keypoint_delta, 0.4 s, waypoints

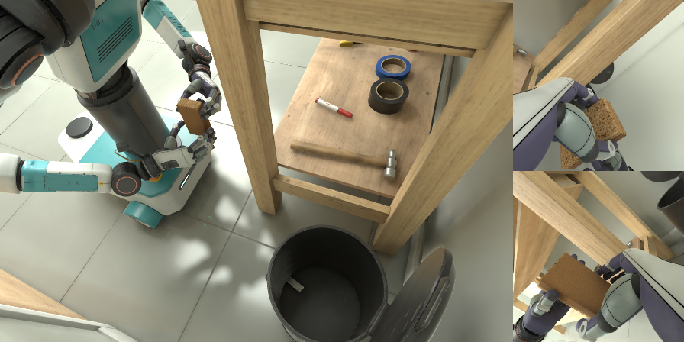R -244 597 528, 40 -1 92, 92 0 -40, 78, tips 15 1 122, 21 94 122, 4 94 123, -12 94 120, -28 94 102. L -235 543 543, -40 0 -92, -92 0 40, 56, tips 16 -11 123, 24 -81 123, 7 -82 123, -8 -28 64, -17 -31 56. Camera 1018, -11 84 53, 99 13 0

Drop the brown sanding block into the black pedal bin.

R503500505504500498496500502t500502500i500495501m500498500r500498500l500502499 L500500500513500494487500506t504458485i497523497m499524494r500500499l500500501
